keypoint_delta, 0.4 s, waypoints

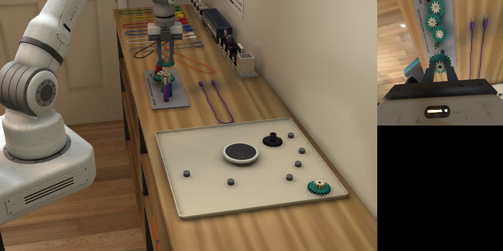R -84 689 1672, 0 100 0, 100 0 9, 27. Base. Camera 837, 0 49 87, 100 1 0

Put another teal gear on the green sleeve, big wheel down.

R488541530508500502492500501 B500500500
